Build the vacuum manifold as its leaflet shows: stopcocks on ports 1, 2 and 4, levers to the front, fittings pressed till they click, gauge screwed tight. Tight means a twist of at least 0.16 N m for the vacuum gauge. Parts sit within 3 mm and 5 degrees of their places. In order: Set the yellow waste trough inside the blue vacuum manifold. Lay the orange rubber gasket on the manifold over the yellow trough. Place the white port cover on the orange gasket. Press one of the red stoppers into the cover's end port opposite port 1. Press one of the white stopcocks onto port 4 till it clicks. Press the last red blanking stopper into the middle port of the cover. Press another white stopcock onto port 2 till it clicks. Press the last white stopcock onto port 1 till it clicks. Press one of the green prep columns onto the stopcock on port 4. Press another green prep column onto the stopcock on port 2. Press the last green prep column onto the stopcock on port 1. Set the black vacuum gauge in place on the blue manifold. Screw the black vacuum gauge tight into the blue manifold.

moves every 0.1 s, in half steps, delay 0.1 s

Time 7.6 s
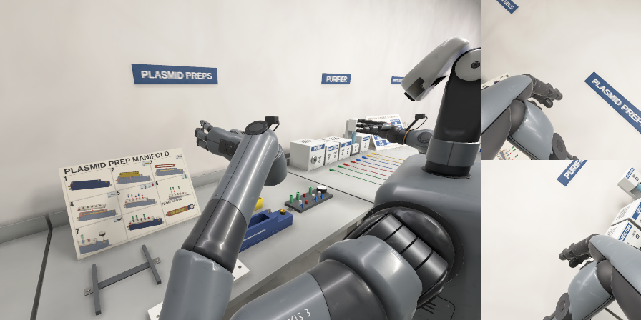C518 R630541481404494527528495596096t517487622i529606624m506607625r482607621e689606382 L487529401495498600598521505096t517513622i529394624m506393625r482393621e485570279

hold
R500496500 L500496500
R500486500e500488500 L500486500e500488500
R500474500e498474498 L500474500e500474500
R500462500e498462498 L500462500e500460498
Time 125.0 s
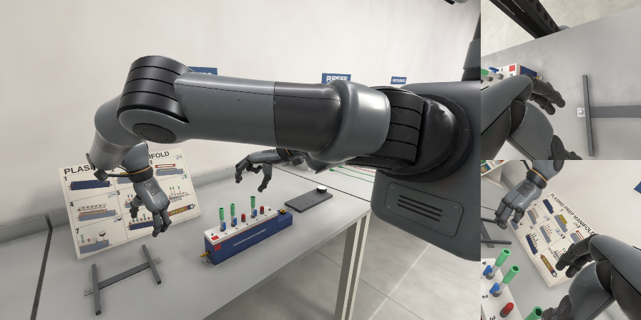C518 R511573412462592512415460534059t517509624i527584625m506585624r487540566e631555437 L430593384462590522416456531072t517498624i528409625m506409625r487459567e475506321

R595526580502530510500e612526493
R593528579499530504500e603512492
R593530581498528500500
R594530584498528498500
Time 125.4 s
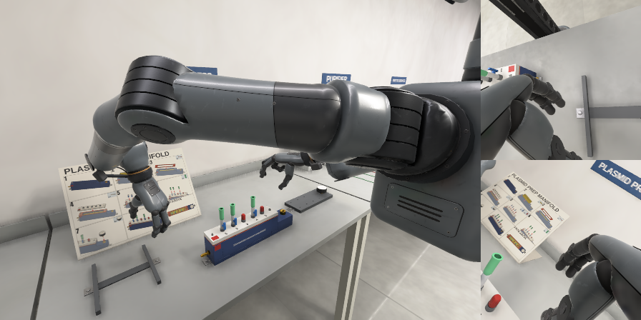C518 R532579430460590520426456551059t517509624i527584625m506585624r487540566e655558435 L429593384462590522415456531072t517498624i528409625m506409625r487459567e475506321

R594532584498528498500e590490482
R593534581500528498500e584482481
R591534581501528496500e576480479
R591536581497528493500e568476480
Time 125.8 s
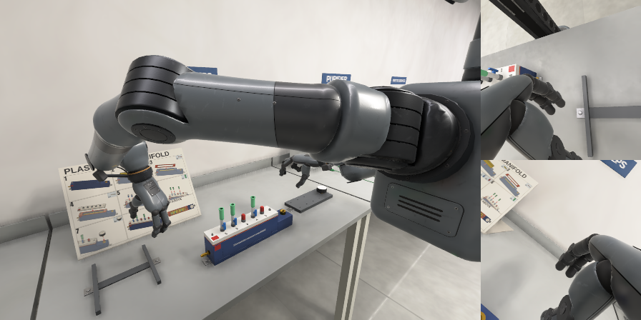C518 R552586448467590527437458565059t517509624i527584625m506585624r487540566e673555430 L429593384462590522416456531072t517498624i528409625m506409625r487459567e475506321

R591536581493528491500e559470483
R589536581490526486500e548462491
R588538583485524481500e537456498
R586540584477522478500e528450504
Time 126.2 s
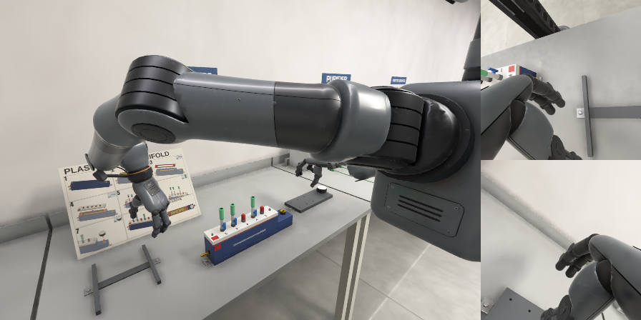C518 R572594465481595524448469579059t517509624i527584625m506585624r487540566e684547428 L429593384462590522416456531072t517498624i528409625m506409625r487459567e475506321

R584540582471520477500
R581542577471516477500
R574542570473512482500
R554536553482506487500
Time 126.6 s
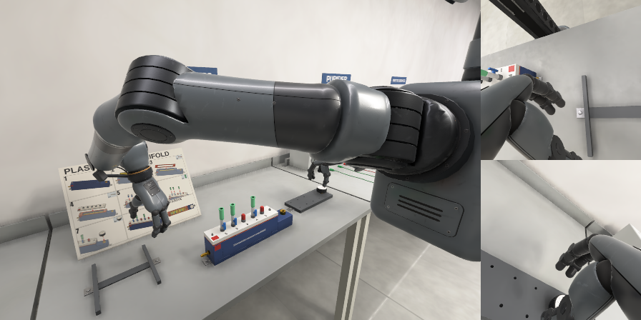C518 R590603481497600505455495589059t517509624i527584625m506585624r487540566e687538429 L429593384461590522416456531072t517498624i528409625m506409625r487459567e475506321

R535530534491502495500
R518516515 L500500500
hold
R500500500
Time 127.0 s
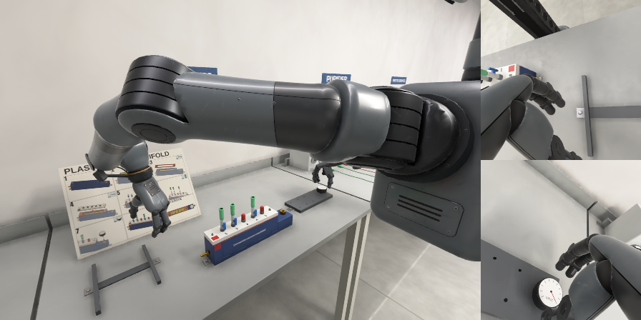C518 R595607486500600501456499590059t517509624i527584625m506585624r487540566e688538429 L429593384461590522416456531072t517498624i528409625m506409625r487459567e475506321

hold
R500504500t500503500i500498500m500497500
R498516500t500505500i500496500m500495500
R498528500
R500530498t500504500i500496500m500495500
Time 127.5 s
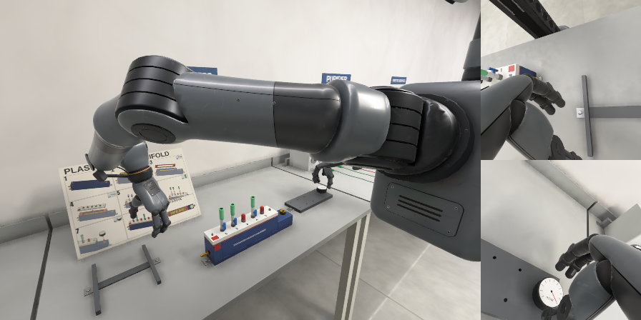C518 R595610486500600500456499590053t517512624i527582625m506581624r487540566e687540429 L429593384461590522416456531072t517498624i528409625m506409625r487459567e475506321

R500526498t500504500i500495500m500495500
R500516500t500504500i500495500m500495500
R500506500t500504500i499494500m500495500
Rt500504500i499494500m500495500
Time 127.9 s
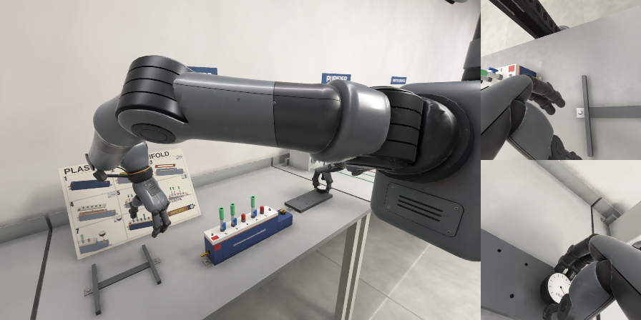C518 R595614486500600501456499590043t517516624i526577625m506576624r487540566e686542429 L429593384461590522416456531072t517498624i528409625m506409625r487459567e475506321

Rt500504500i500497500m500501500
Ri500497499m500498499
Rt501512498i500493499m500494499r500500498
Rt502519496i499489498m500490498r500500497
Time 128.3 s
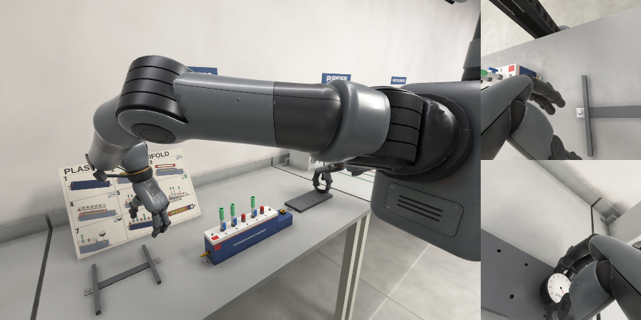C518 R594614486500600501456499590040t516518624i526575625m506575624r487540566e686542429 L429593384461590522416456531072t517498624i528409625m506409625r487459567e475506321

R502498500t502520495m500490497
R500492500t502521495i499487497m500488497r500500497
R500472500500498500500r500500497e503476507
R500452498500494500500
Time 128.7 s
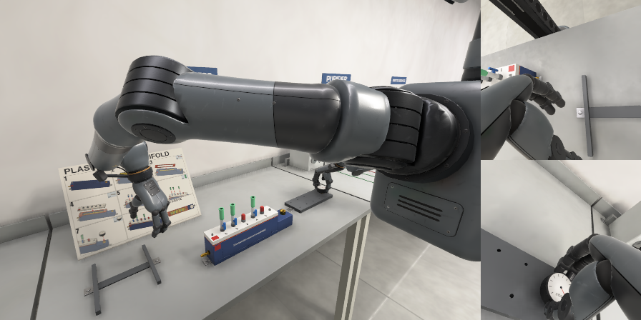C518 R594613486500600500456499590038t517520623i526574625m506574624r487540563e687540429 L429593384461590522416456531072t517498624i528409625m506409625r487459567e475506321

R497440493502480500500r500500497
R491438491506464501500
R488446488510448502500
R486458484512438502500r500501498
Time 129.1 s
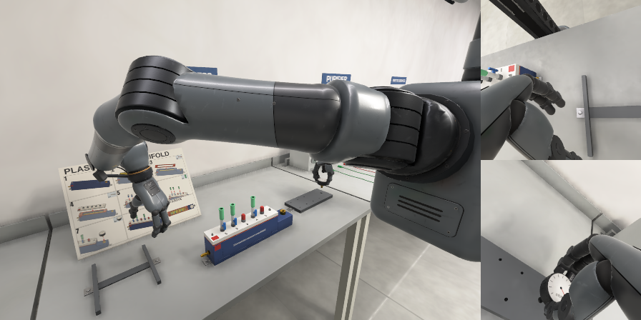C518 R593601484499600504439496579038t517519623i526573625m506573625r487540559e691530429 L429593384461590522416456531072t517498624i528409625m506409625r487459567e475506321

R485466481514434502500
R485470481516434502500
R485474481518436501500r500501499
R485480481518438499500
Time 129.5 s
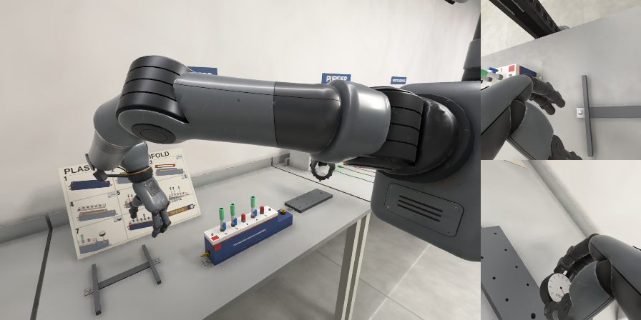C518 R590594480494599514409488540038t517519623i526573625m506573625r487541558e692521428 L429593384461590522416456531072t517498624i528409625m506409625r487459567e475506321

R485482481516440499500
R484484483517442497500
R484486483517442493500
R483486479517438493500
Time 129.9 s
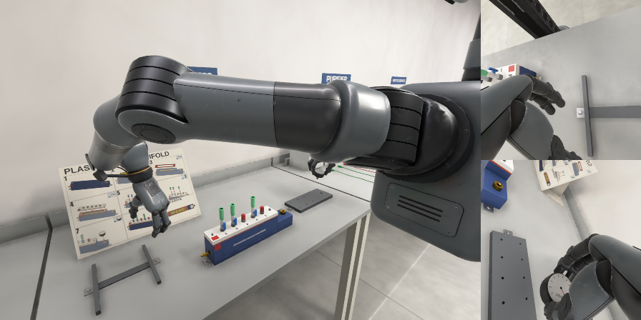C518 R586590477487596524401488496038t517519623i526573625m506573625r487542557e690515431 L429593384461590522416456531072t517498624i528409625m506409625r487459567e475506321

R481486477520436491500
R481488477520436489500
R481488479520436487500
R479488479518436487500e466508523
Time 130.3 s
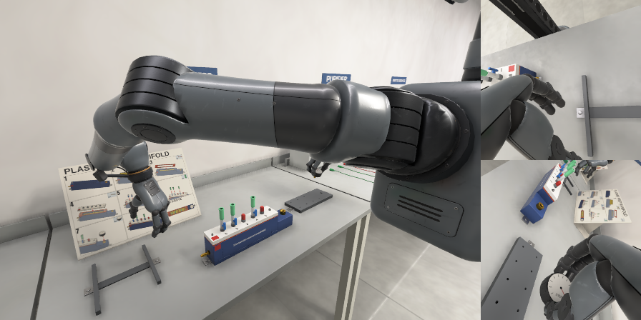C518 R582587473481593531413499450038t517519623i526573625m506573625r487542557e685516434 L429593384461590522416456531072t517498624i528409625m506409625r487459567e475506321

R479490479519436485500e462504524
R479490479519436483500e458506526
R477492476519436483500e453508527
R477492476517438482500e450506525
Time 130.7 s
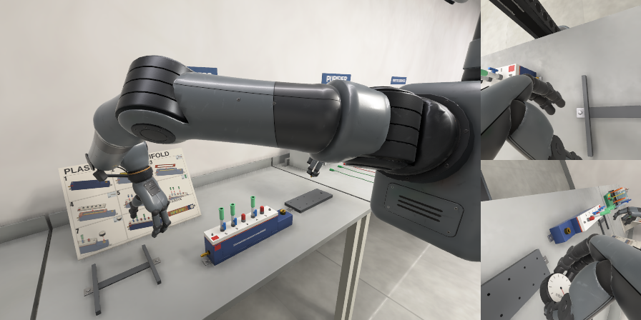C518 R577585468476591534447517417038t517519623i526573625m506573625r487542557e676518440 L429593384461590522416456531072t517498624i528409625m506409625r487459567e475506321

R475492476515438480500e445506526
R473492476516438478500e437498527
R472496473516438478500
R472494471517438480500
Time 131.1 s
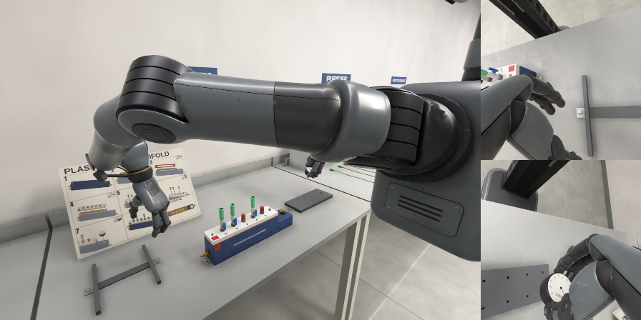C518 R572584463473591533494533406038t517519623i526573625m506573625r487542557e663518445 L429593384461590522416456531072t517498624i528409625m506409625r487459567e475506321

R470496469515438482500
R469496467515438482500
R463500464517438482500
R458500459517440484500e428492507
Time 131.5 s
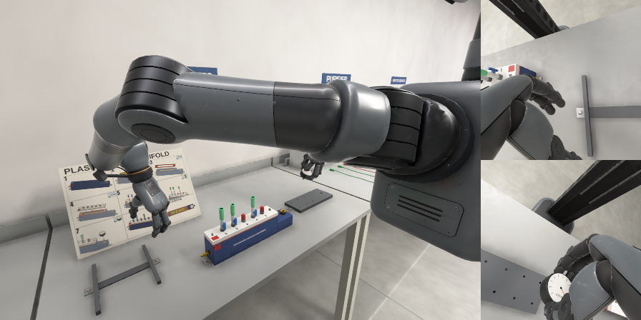C518 R565583456471591530542541419038t517519623i526573625m506573625r487542557e649518448 L429593384461590522416456531072t517498624i528409625m506409625r487459567e475506321

R451504450510446485500
R442506442500458484500
R429514436484476475500
R421524433473492467500
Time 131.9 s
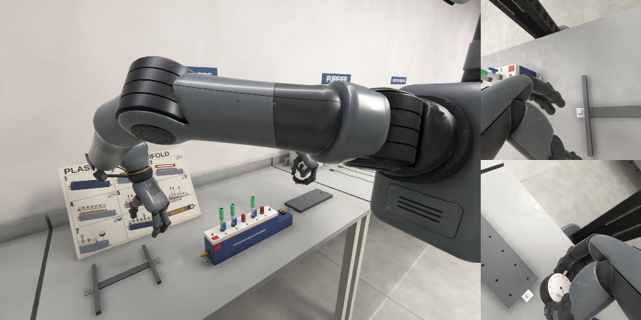C518 R553585444472593523573536442038t517519623i526573625m506573625r487542557e628519447 L429593384461590522416456531072t517498624i528409625m506409625r487459567e475506321

R425534436469500463500e358528450
R438538446473500463500e366514435
R459540461484500475500e406514443
R477540476494502489500e449520462
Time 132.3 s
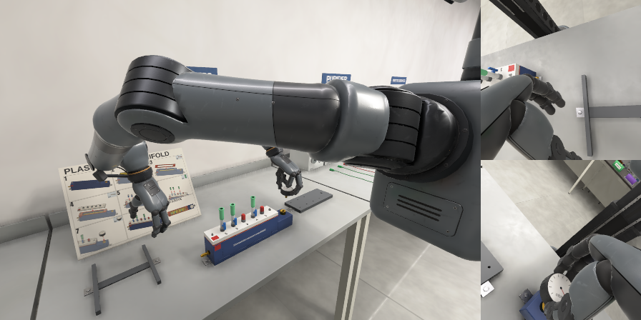C518 R539592431498600501579502439038t517519623i526573625m506573625r487542557e601524435 L429593384462590522415456531072t517498624i528409625m506409625r487459567e475505321

R493526491
R500508500500500502500 L503496505
hold
L500500500
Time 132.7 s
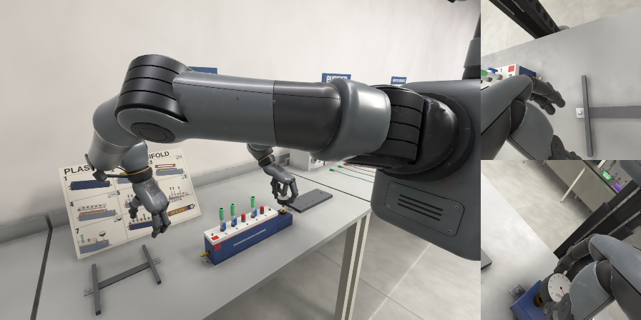C518 R538597429501600500579499439038t517519623i526573625m506573625r487542557e598526432 L429593384461590522416456531072t517498624i528409625m506409625r487459567e475506321

L500500498
L501500496
R500504500499500504500
R500516500498500510500
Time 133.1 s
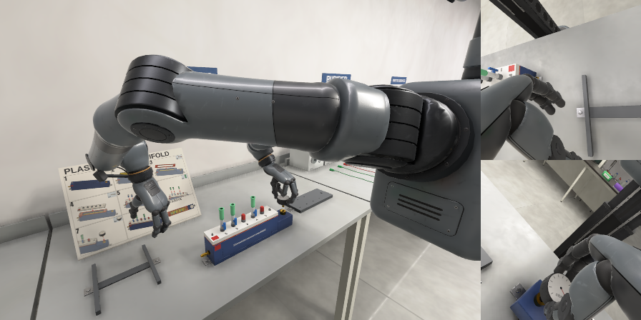C518 R537597429500600500579500439038t517519623i526573625m506573625r487542557e599526433 L429593384462590522416456531072t517498624i528409625m506409625r487459567e475506321

R500522500498500510500
R502518500
R502512500
R500510500
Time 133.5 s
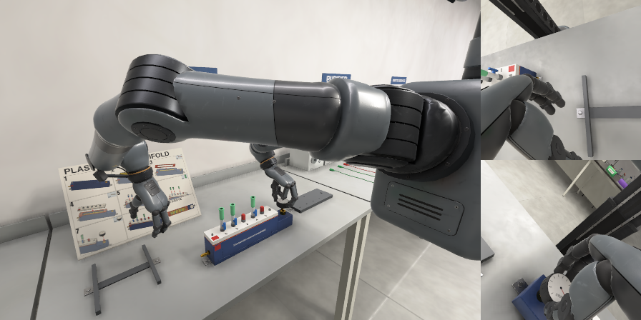C518 R537601429495600499579503439038t517519623i526573625m506573625r487542557e601528434 L429593384461590522416456531072t517498624i528409625m506409625r487459567e475506321

R500508500
R500510500
L500500502
hold
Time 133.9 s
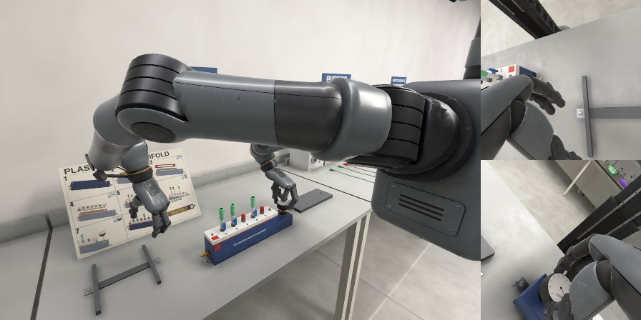C518 R538603429496600499579503439038t517519623i526573625m506573625r487542557e600529433 L429593384461590522416456531072t517498624i528409625m506409625r487459567e475506321

hold
hold
R496502501498540498500
R496504501499580494500e522506518
